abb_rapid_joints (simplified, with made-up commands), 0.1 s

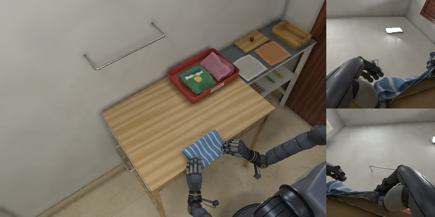R joints 33 18 -99 63 -115 -75 166, 470 47 834, 68 72 -14, 17 4 99, 1, tips 15 36 125, 22 52 126, 4 51 126, -13 47 122, -28 48 109. L joints -3 17 -9 60 -12 72 36, 482 198 829, 78 -61 -10, -14 -1 -99, 49, tips 15 -14 125, 21 -78 125, 4 -79 125, -12 -79 122, -28 -81 109. Torso joints 748. Base. Camera 43 551 2099, 53 -24 -81, -51 -86 -8
T_ROB_R: MoveAbsJ [32.7,18.0,-98.9,62.7,-114.8,-74.6,166.3], v10, fine, tool0;
T_ROB_R: g_MoveTo 0.5;
T_ROB_R: Set_thumb [15.5,35.9,125.4];
T_ROB_R: Set_index [21.6,51.6,126.0];
T_ROB_R: Set_middle [4.2,51.3,126.0];
T_ROB_R: Set_ring [-12.9,47.3,122.0];
T_ROB_R: Set_little [-27.8,48.4,109.4];
T_ROB_L: MoveAbsJ [-2.6,17.0,-9.2,60.5,-11.6,72.3,36.3], v10, fine, tool0;
T_ROB_L: g_MoveTo 48.9;
T_ROB_L: Set_thumb [15.4,-14.3,124.5];
T_ROB_L: Set_index [20.6,-77.9,125.4];
T_ROB_L: Set_middle [4.4,-78.5,125.4];
T_ROB_L: Set_ring [-12.4,-79.0,121.6];
T_ROB_L: Set_little [-27.8,-80.6,109.3];
Set_torso [747.6];
Set_base [0.0,0.0,0.0];

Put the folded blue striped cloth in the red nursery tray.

T_ROB_R: g_MoveTo 0.0;
T_ROB_R: Set_thumb [17.2,60.6,115.7];
T_ROB_R: Set_index [19.5,37.7,119.7];
T_ROB_R: Set_middle [4.7,43.5,122.0];
T_ROB_R: Set_ring [-12.9,47.5,122.0];
T_ROB_R: Set_little [-27.8,49.2,109.4];
T_ROB_L: MoveAbsJ [-3.2,17.2,-9.1,61.7,-11.5,71.7,36.4], v50, fine, tool0;
T_ROB_L: g_MoveTo 41.5;
T_ROB_L: Set_thumb [15.4,-18.3,124.5];
T_ROB_L: Set_index [20.6,-72.9,125.5];
T_ROB_L: Set_middle [4.4,-73.5,125.4];
T_ROB_L: Set_ring [-12.4,-74.0,121.6];
T_ROB_L: Set_little [-27.8,-75.6,109.3];
